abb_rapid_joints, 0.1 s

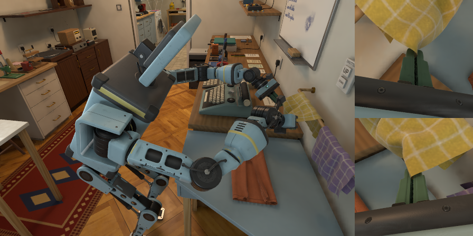R joints 107 10 -58 74 45 -56 -13, 742 39 946, 70 50 -52, 71 -50 49, 2. L joints 113 48 -70 81 86 -42 -41, 742 247 941, 70 -49 -52, -72 -50 -48, 2. Torso joints 299. Base. Camera 424 -732 1459, -18 82 -55, 98 19 -4
T_ROB_R: MoveAbsJ [107.0,9.8,-57.9,73.6,44.6,-55.5,-13.3], vmax, fine, tool0;
T_ROB_R: g_MoveTo 1.8;
T_ROB_L: MoveAbsJ [112.9,48.1,-69.8,81.4,86.3,-42.1,-40.7], vmax, fine, tool0;
T_ROB_L: g_MoveTo 1.8;
Set_torso [299.5];
Set_base [0.0,0.0,0.0];

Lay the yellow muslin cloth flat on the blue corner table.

T_ROB_R: MoveAbsJ [108.8,10.5,-56.8,77.0,46.3,-60.4,-11.5], vmax, fine, tool0;
T_ROB_R: g_MoveTo 2.4;
T_ROB_L: MoveAbsJ [115.1,49.8,-68.8,84.4,87.0,-46.4,-38.3], vmax, fine, tool0;
T_ROB_L: g_MoveTo 3.2;
